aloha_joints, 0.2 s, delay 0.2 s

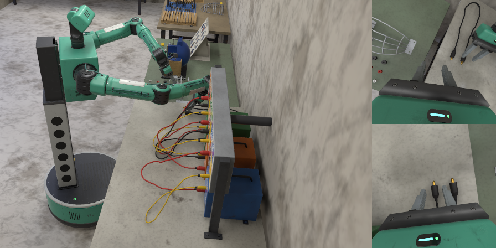R joints 83 20 -90 46 107 -107 -137, 689 -199 58, -49 13 -86, 26 97 0, 43. L joints 101 17 -100 100 71 -74 84, 628 -26 162, 48 -8 -87, -8 -100 5, 43. Torso joints 624. Base. Camera 25 -2019 1287, 28 77 -58, 95 -29 7
[1.768, 0.301, -1.750, 1.752, 1.232, -1.290, 1.468, 0.39, 1.452, 0.355, -1.571, 0.809, 1.872, -1.860, -2.388, 0.39, 0.624, 0.000, 0.000, 0.000]

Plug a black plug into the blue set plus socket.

[1.766, 0.301, -1.751, 1.752, 1.230, -1.288, 1.469, 0.39, 1.404, 0.344, -1.600, 0.785, 1.861, -1.792, -2.407, 0.39, 0.625, 0.000, 0.000, 0.000]
